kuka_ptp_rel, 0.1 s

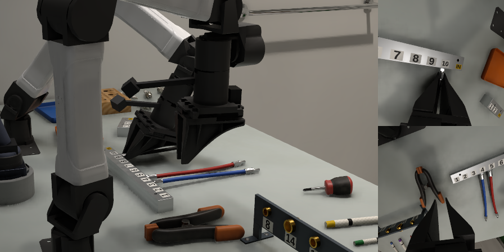R joints 19 -1 106 76 90 23, 266 -210 919, -2 0 -100, 8 100 0, 21. L joints 38 37 87 80 85 45, 259 90 820, -38 19 -90, -10 96 25, 10. Camera -97 -1124 1278, 36 88 -30, 93 -37 2

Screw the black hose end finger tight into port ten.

R: GRIP(21.0)
L: PTP_REL {A1 -0.15, A2 -0.20, A3 0.29, A4 -0.34, A5 -0.32, A6 -0.37}
L: GRIP(0.1)
